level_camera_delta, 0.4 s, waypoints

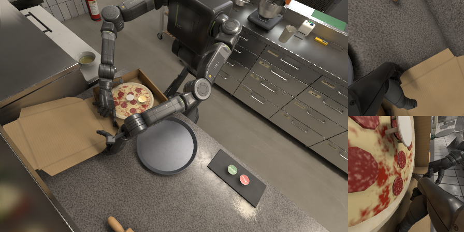R -284 762 440, -54 73 -42, 65 4 -76, 96, tips 12 -32 112, 21 142 99, 7 43 74, -10 40 66, -21 39 59. L -234 705 271, -84 42 33, -13 -76 64, 55, tips 15 0 124, 15 -96 125, 6 -44 74, -10 -40 66, -21 -39 60. Base. Camera 765, 10 85 52, 99 -12 0

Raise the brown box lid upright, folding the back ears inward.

R499504501500501500500t505502502i509504495m500500500r500500500l500500500 L504471502493507502498t500500500i501506501m500500500r500500500l500500501 B500500500
